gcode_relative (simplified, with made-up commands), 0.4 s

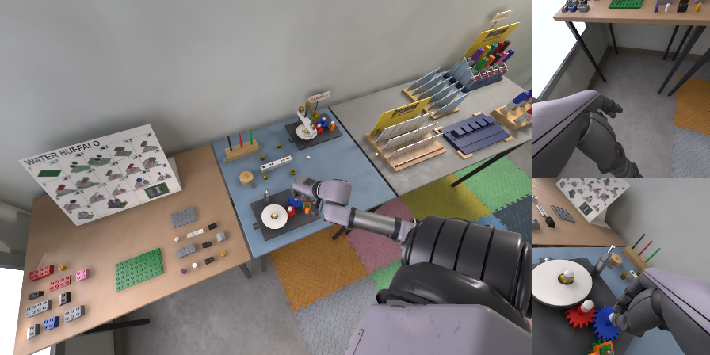R 322 -420 69, 6 -1 -100, 99 -13 6, 2, tips 15 38 124, 21 54 126, 5 56 125, -11 40 66, -27 37 59. L 77 287 52, -41 -34 -84, -86 -17 49, 96, tips 15 12 123, 26 -105 124, 5 -106 125, -16 -106 122, -40 -102 103. Base. Head -53 60. Camera 200 -53 856, 30 -40 -87, -80 -60 0

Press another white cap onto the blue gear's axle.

T1 G91 G1 X0.3 Y0.6 Z-17.5 A0.0 B0.0 C0.0 S0.0
T1 M100 (thumb) 0.9 14.7 -5.0
T1 M100 (index) 0.0 -8.4 -3.4
T1 M100 (middle) 0.0 -7.1 -3.3
T1 M100 (ring) 0.2 0.0 -1.6
